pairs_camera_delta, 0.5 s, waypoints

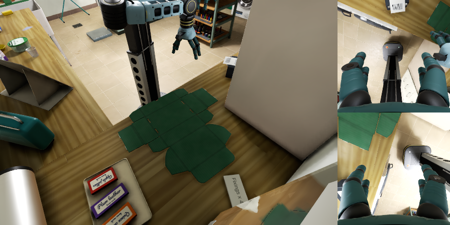R 91 -313 893, 6 65 76, -85 -36 38, 112, tips 19 -66 131, 19 66 131, -19 66 131, -19 -66 131. L 191 -551 859, 6 65 76, -52 67 -53, 112, tips 19 66 131, 19 -66 131, -19 -66 131, -19 66 131. Base. Camera 656, -6 -65 -76

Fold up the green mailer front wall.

R: position x=-2 y=+3 z=-1 rotation rx=+0.4 ry=+0.5 rz=+0.4 thumb thumb_x=+0 thumb_y=+0 thumb_z=+0 index index_x=+0 index_y=+0 index_z=+0 | L: position x=-2 y=+3 z=-2 rotation rx=+0.2 ry=+0.1 rz=-0.1 | base forward=+34 left=-119 turn_left=-8.3
